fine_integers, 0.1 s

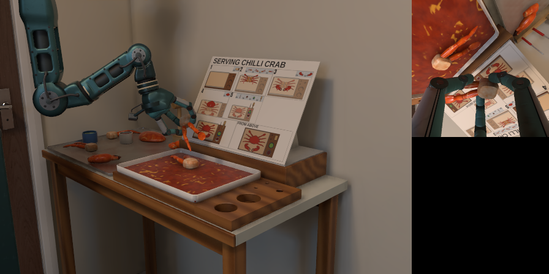R 425 -98 150, 71 9 -70, 61 41 67, 38, tips 0 -23 151, 23 13 152, -27 16 152. Base. Camera -135 -1235 434, 47 85 -25, 87 -49 -2
42522,-9789,14991,12882,20776,6451,3761,0,-2321,15079,2308,1332,15158,-2724,1573,15212,0,0,0

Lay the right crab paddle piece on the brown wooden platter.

42534,-12124,14608,10869,22711,5435,2245,-100,-2080,14996,707,1132,14658,-639,881,14392,-22,0,0
